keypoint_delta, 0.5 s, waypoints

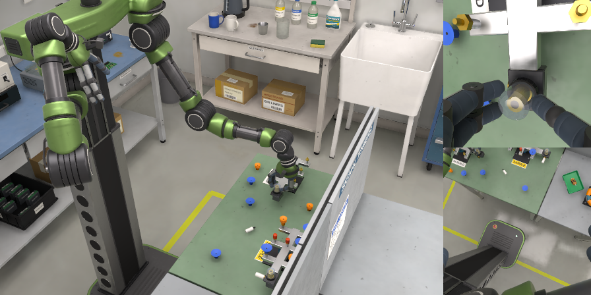R -369 680 1213, 39 92 5, 1 5 -100, 126, tips 0 -75 146, 12 74 147, -12 74 147. L 189 1332 1479, -27 94 20, 76 34 -55, 25, tips 0 21 146, 12 -20 147, -12 -20 147. Base. Camera 2285, -2 61 80, 100 3 0

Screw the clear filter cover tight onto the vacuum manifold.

R500500500501500500501500500 L466501482529493535594507531t500467482i500526489m500525490 B500500500
